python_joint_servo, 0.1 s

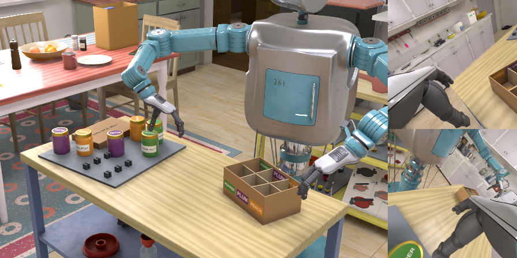R joints 85 70 -87 89 125 -74 -85, 436 -345 134, 0 2 -100, -10 99 2, 96, tips 15 -12 123, 21 104 125, 4 106 125. L joints 87 44 -81 66 106 -47 -13, 647 244 172, -3 -27 -96, -87 47 -11, 84, tips 15 3 124, 21 -96 125, 4 -96 125. Torso joints 301. Base. Camera 1831 510 854, -81 -43 -40, -47 88 1
right.servo_j([1.484, 1.226, -1.525, 1.558, 2.174, -1.297, -1.489])
right.gripper.move(0.096)
right.move_thumb(0.015, -0.012, 0.123)
right.move_index(0.021, 0.104, 0.125)
right.move_middle(0.004, 0.106, 0.125)
left.servo_j([1.514, 0.776, -1.422, 1.149, 1.842, -0.828, -0.225])
left.gripper.move(0.084)
left.move_thumb(0.015, 0.003, 0.124)
left.move_index(0.021, -0.096, 0.125)
left.move_middle(0.004, -0.096, 0.125)
torso.move(0.301)
base.move(0.000, 0.000, 0.000)

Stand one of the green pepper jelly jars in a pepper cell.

right.servo_j([1.467, 1.263, -1.502, 1.455, 2.179, -1.434, -1.659])
right.move_index(0.021, 0.105, 0.125)
left.servo_j([1.514, 0.775, -1.422, 1.147, 1.842, -0.828, -0.225])
left.gripper.move(0.083)
left.move_middle(0.005, -0.096, 0.125)
